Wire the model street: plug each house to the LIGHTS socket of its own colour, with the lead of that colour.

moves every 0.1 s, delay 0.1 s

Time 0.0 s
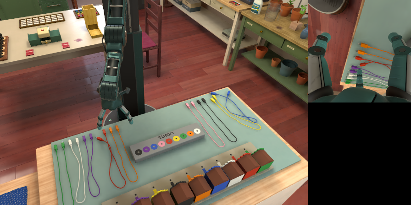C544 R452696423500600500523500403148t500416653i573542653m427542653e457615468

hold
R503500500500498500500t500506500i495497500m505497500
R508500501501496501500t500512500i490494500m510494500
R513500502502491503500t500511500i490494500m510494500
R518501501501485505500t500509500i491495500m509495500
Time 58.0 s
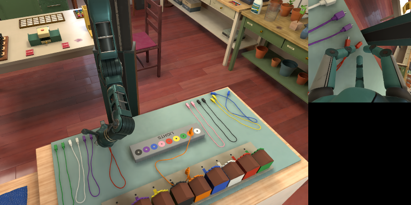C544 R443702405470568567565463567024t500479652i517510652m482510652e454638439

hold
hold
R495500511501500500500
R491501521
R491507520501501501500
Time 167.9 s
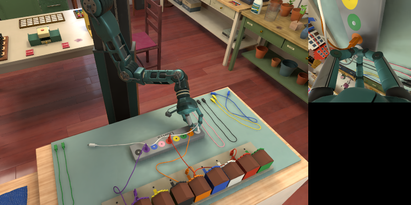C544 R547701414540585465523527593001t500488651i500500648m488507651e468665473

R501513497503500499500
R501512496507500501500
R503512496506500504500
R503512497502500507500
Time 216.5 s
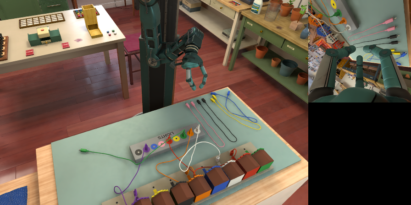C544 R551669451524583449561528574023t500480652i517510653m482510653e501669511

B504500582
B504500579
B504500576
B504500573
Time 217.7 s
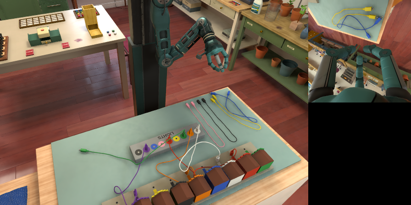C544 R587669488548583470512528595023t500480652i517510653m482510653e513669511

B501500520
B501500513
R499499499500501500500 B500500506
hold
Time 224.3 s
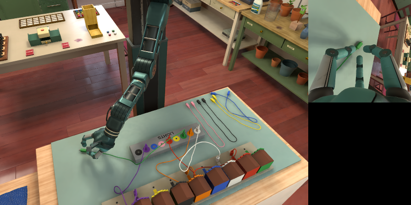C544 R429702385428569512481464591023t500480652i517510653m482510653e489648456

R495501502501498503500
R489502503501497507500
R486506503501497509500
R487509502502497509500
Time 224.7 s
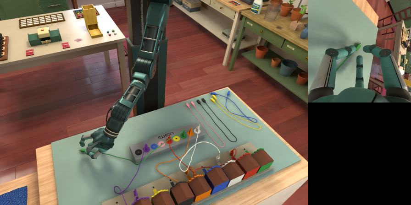C544 R426703386424564511481462590023t500480652i517510653m482510653e488649457

R491510501502497507500
R496509500501498505500
R499507500500499503500
R500504500
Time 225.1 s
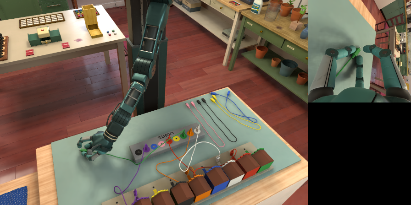C544 R422707386418556510482458589023t500480652i517510653m482510653e488648456

hold
hold
Rt500502501i497498500m502499500
Rt500504501i495497500m504497500
Rt500504500
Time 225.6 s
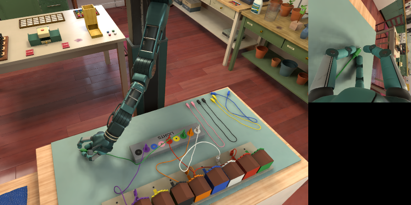C544 R422707386417555509482458589022t500481652i517510653m483510653e488648456

R499502501t500506500i495497500m505497500
Rt500506500i495497500m505497500
Rt500500499i495497500m501500500
Rt500499499i495497499
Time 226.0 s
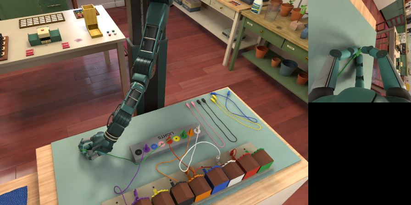C544 R422708386417556509482458589011t500486653i511506653m487508653e488648456

Ri495497499
Rt500506499i496498498m506497498
Rt500509497i494496495m510494495
R501500500t500511496i492495494m513492494
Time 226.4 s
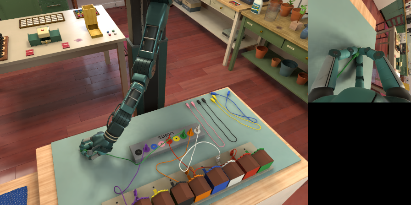C544 R422708386417556509482458589007t500485652i505503652m487508653e488648456

R501497500m513492493
R502492500t500507497i499499499m509494495
R504483499
R506477499
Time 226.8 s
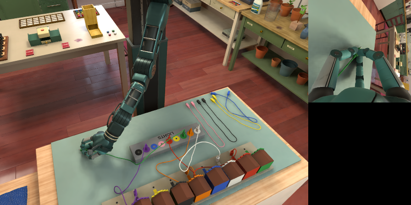C544 R422706387418556509482458589003t500487653i502501649m488507653e488649457

R507477499m509494495
R505481499
R503488499
hold
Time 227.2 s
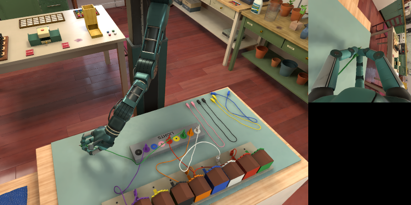C544 R425697386418556509482458589003t500487653i502501649m488507653e490651459

Rt500508496i500499500m509494495
hold
R500499500t500509496i498499499m511493494
R504496498502499500500t500511495i496497497m513491492
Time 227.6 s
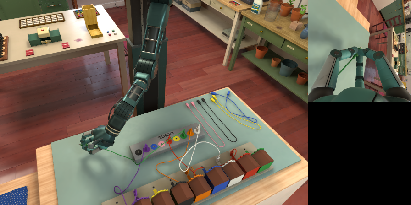C544 R425697386418556509482458589003t500487653i503502650m488507653e490651459

R510493497504497500500i495497497m514491491
R517488495508492501500m514490491
R524484494513487502500i496498498m514490492
R530479493516482503500t500512494m513490492
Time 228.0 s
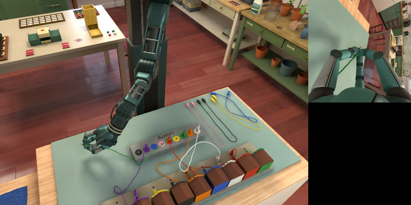C544 R429694385417555508477453585003t500487653i502501649m488507653e492651459

R535476493518479505500m513490492
R537475493518477506500m514490491
R537474493518476506500t500514493i494496496m516489489
R537476494517475506500t500515492i493495495m518487488
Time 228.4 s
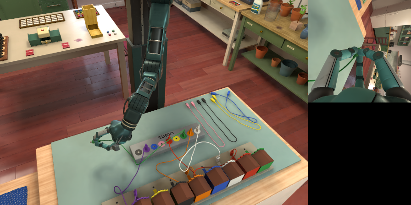C544 R443684382412548495459432561003t500487653i502501649m488507653e498653460

R537477494515474507500t500516492i492495495m518487488
R538480494514474507500m518487488
R539483495513474507500i493495495m518487488
R540486495512474508500m518487488
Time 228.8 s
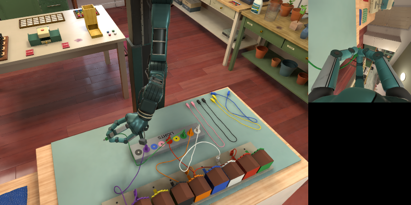C544 R459674379414543472450417526002t500487653i501501649m488507653e504655462

R541490495512473509500m518487488
R541494496511473509500m518487487
R541497498510473509500i493496495m518486487
R541499502509473510500m518486487
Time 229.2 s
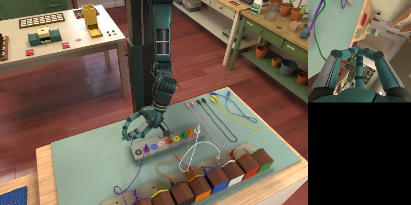C544 R477669376425540447457410493002t500487653i501501649m488507653e509657466

R541499505509473511500m518486487
R541499508508473511500t499516491m518486487
R541500510508472511500t499516491m518486487
R540500512507472512500t499516491m518486487
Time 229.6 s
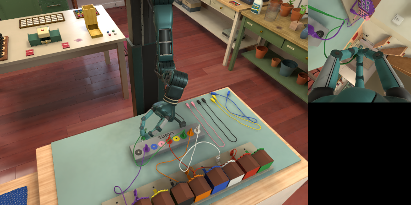C544 R495669378445538426479407468002t500487653i501501649m488507653e513661473

R539501514506473512500i494496496m518486488
R539501515506473513500m518486488
R539501515506473513500t499516491m518485487
R540501514505473514500t499516491m518485487
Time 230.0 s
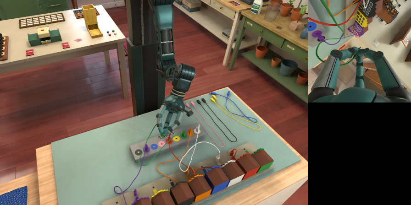C544 R512669383471538412511410457002t500487653i501501649m488507653e515664481

R540501513505473514500t499516491i494496496m518485487
R540500513505474515500t499516491i494496496m518485487
R541500513504474515500t499516491i494496496m518485487
R542501513504474515500t499516491i495496496m518485487
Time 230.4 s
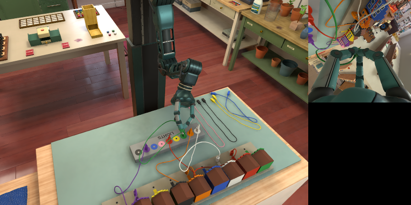C544 R530669389498541409545419462002t500488653i501501649m488507653e517666487

R542500512504474516500t499516491m518485487
R544499511503475517500t499516491m518485487
R545500511503475517500t499516491i495497497m518485487
R546500510503475518500t499516491m518485487
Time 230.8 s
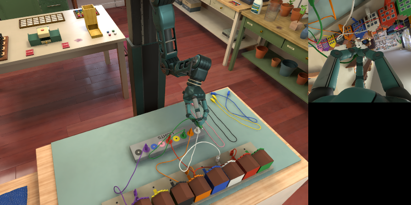C544 R548670395521548415574435481002t500488653i501501649m488507653e520666488

R546499509502475518500t499514493i498498499m515486489
R548500508502476519500t499512494i501500501m513488491
R549500505502477520500t499512494m513488491
R551500498502478520500t499512493m514487490
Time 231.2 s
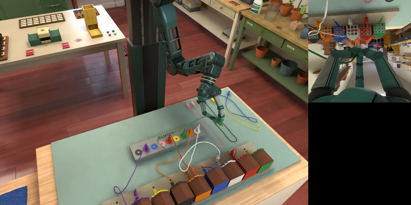C544 R569670400535559427590458509002t500487653i502501650m488507653e528663486

R551502491501478521500t499513493m514487490
R549508484501478522500t499513493m514487490
R542516480501479522500t499514493i499499500m514487490
R529529483500480523500t499515492i497498498m516486488
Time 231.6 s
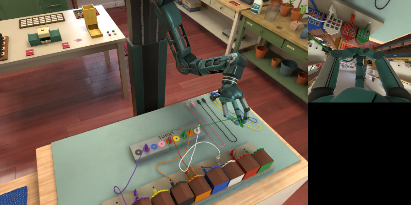C544 R590672397536571440591487539003t500487653i502501650m488507653e541656479

R516542489499481523500t499516491i495497497m517485487
R507545496499484521500t499516491i495497496m518484486
R503541498498487519500t499516491m517484487
R502533500498491514500t499516491i496497497m517484487
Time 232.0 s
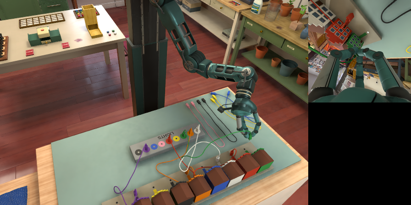C544 R599687392525582448577515562002t500487652i502501650m488507652e548651475

R501524501498495507500t499516491m517484487
R501515500498498503500t499514493i499499500m515486489
R500509500t499512494i501500501m513487491
R499503500t499512494m513487491
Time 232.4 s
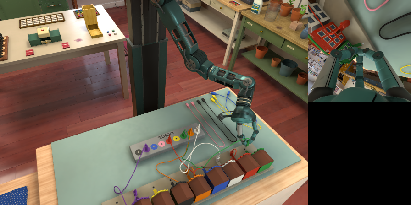C544 R599698392518583448568527568002t500487652i502501649m488507652e549650476

Rt499512494m513487491
Rt499513493m514487490
Rt499513493m514487490
R500501500t499513493m514487490
R500504500502500500500t499513493m513487490
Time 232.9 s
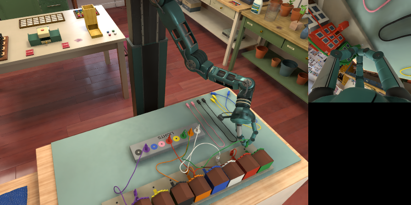C544 R599699392518583447568528567003t500487653i502501650m488507653e549650476

R500506500504500501500t499513493m513487490
R499506500t499513493m513487490
R500506500t499513493m514487490
R501505501t499513493m514486490
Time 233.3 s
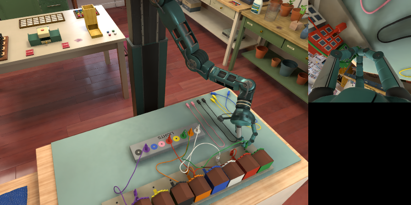C544 R599702392517585450568526568003t500487652i502501650m488507652e550649475

R502503501t499512494m513487491
R499503500501500500500t499514493i499499499m515486489
R497503498t499515492i497498498m517484488
R499503499t499516491i495497497m518484487
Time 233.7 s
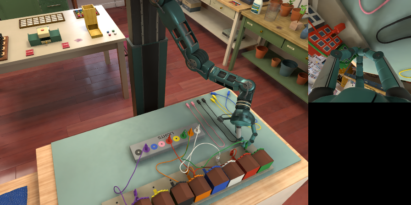C544 R599702392518585450568526568002t500488652i502501650m488507652e550649474

R502503501t499516491i496497497m517484487
R501504500t499516491m517484487
R499505498t499516491m517484487
R499506498t499516491i496498498m517484487
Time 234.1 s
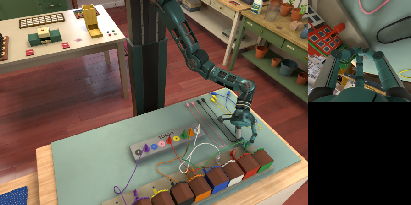C544 R599702392518585450568526568002t500488652i502501649m488507652e551649474

R500506499t499516491m517484487
Rt499516491m517484487
R501506499t499516491i497498498m517484487
Rt499516491m517484487
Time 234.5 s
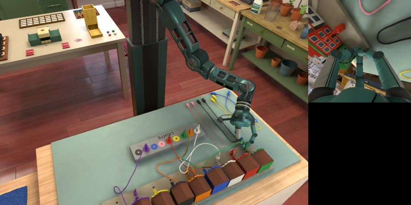C544 R599703392518585450568526568002t500488652i502501649m488507652e551649474

Rt499516491i497498499m517484487
Rt499519489i494496497m521481484
R500508500500500500500t499522487i490494494m524480480
R500511500499500500500t499523486i489494493m525479479
R500513499498500500500t499522487m524480480
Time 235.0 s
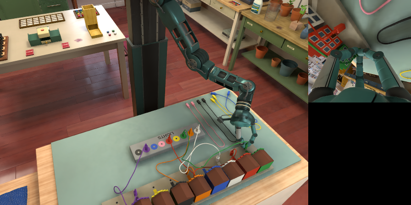C544 R599703392518585450568526568002t500488652i502501649m488507652e551649474

R500514499498500499500t499522486m524480480
R499514498502500498500t500520488i483490485m525485482
R499513496506500497500
R501512495507500501500
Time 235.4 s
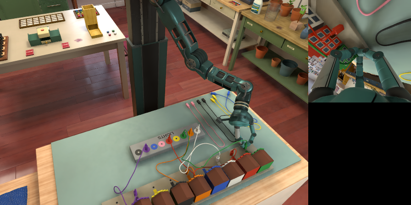C544 R599704393520583447569526567001t500488652i501501649m488507652e550650475

R503512496505500506500
R503513498501500508500
R503514499498500506500
R501515498499499501500
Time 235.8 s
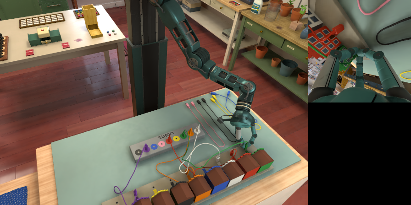C544 R599704392517586451569525568001t500488652i501501648m488507652e552646473

R499513497502499497500
hold
hold
hold
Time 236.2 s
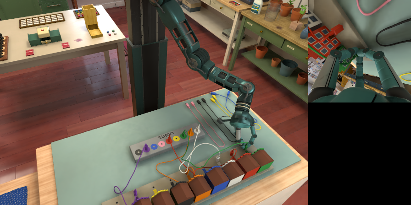C544 R599705392518585450568526568001t500488652i501501648m489507652e551648473

R500504499
R500498499
R500498499
hold
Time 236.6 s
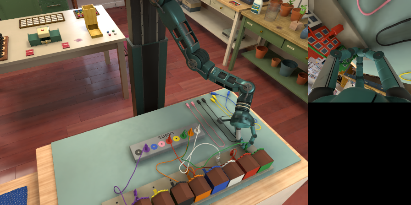C544 R599704392517585451568526569001t500488652i501501648m488507652e551648474

hold
hold
hold
Rt500511495i491495494m514492492
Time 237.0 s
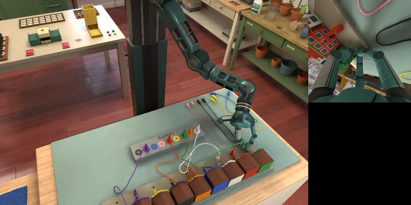C544 R599704392517585451568526569001t500488652i501501648m488507652e551648474

R500500500t500501500i499500500m501500500
R500499500t500499500i501500500m499500500
R500499500t500499500i502501500m499501500
R500498500t500498499i502501500m499501499
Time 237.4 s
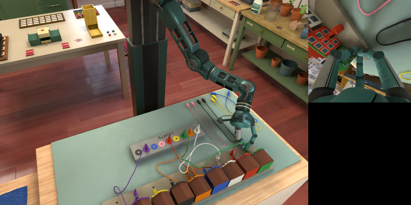C544 R599704392517585451568526569004t500486653i501501648m487508653e551648474

R500497500t500498499i503502500m498501499
R500497500t500494499i511506502m495503499
Rt500494500i512507503
R500499500t500497500i511506503m498501500
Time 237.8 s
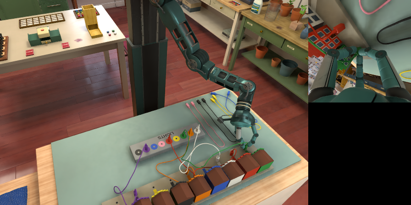C544 R599703392517585451568526569014t500481652i508504649m484509652e551649474

Ri507504503
hold
hold
R499493504
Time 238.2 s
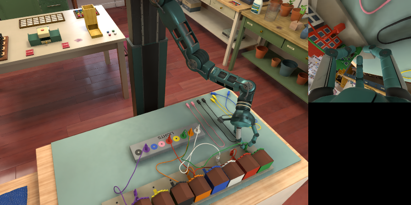C544 R599703392517585451568526569023t500480652i516510652m482510652e551648474

R498485507501501500500
R498477506506500502500
R498471503511499504500
R499465501514499505500
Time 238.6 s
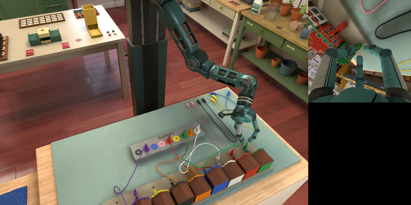C544 R598695394516588455568523570023t500480652i517510652m483510652e550649475

R499463502515500506500
R499461504516499506500
R498461506516499506500
R495464510514499505500
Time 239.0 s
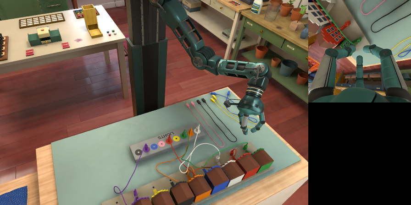C544 R598680396508597476565513575023t500480652i517510652m483510652e555641467

R493471512511500504500
R492483511507500502500
R493494510503500501500
R495500506
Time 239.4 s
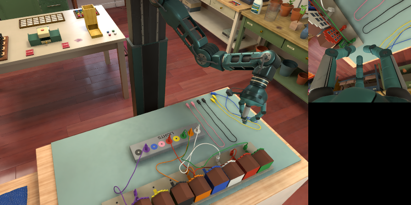C544 R595670401504599489564506576023t500480652i517510652m483510652e558634463

hold
hold
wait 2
R501500500
hold
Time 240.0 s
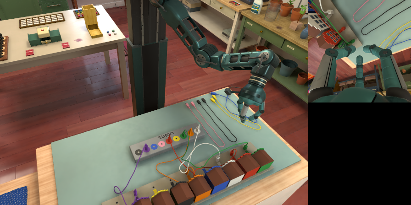C544 R594670402503599489564506576023t500480652i517510652m483510652e557636464

hold
hold
hold
R500501499e499497500
Re499494501
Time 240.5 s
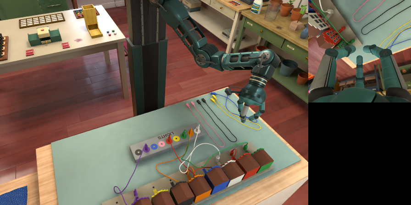C544 R594670402503599489564506576023t500480652i517510652m483510652e558636464

Re498492502
Re497491503
Re497488503
Re497486503
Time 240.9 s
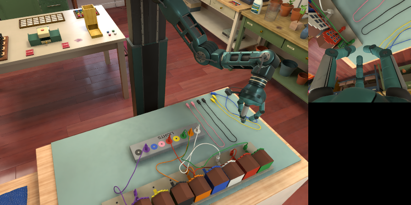C544 R594670402503599489564506576023t500480652i517510652m483510652e557632464

Re497485503
Re497484503
Re497483503
Re498484502
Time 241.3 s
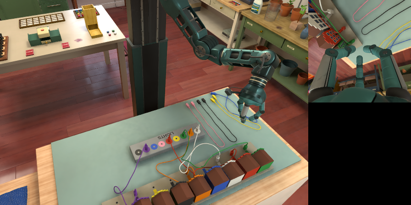C544 R594670402503599489564506576023t500480652i517510652m483510652e556626465

Re498486502
Re499488501
R500499500e499490501
Re499494501
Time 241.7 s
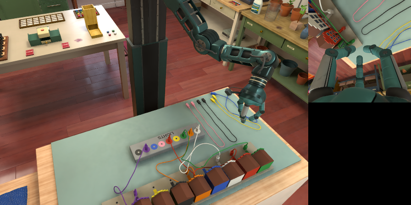C544 R594670402503599489564506576023t500480652i517510652m483510652e555620466

hold
hold
hold
hold
R494499507501499500500
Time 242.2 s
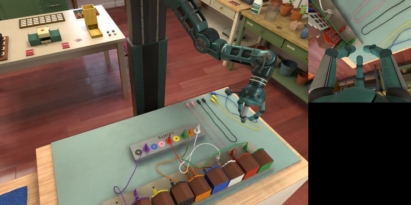C544 R594670402503599489564506576023t500480652i517510652m483510652e555618466

R488500516503498501500
R480501526507496502500
R474500533511495503500
R469501539513494505500
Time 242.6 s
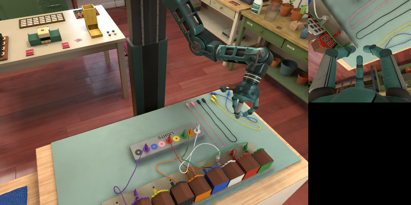C544 R588670410502600496561502579023t500480652i517510652m483510652e551624469

R467502542514493506500
R465506542515492506500
R465512540515492506500
R465520537515494507500
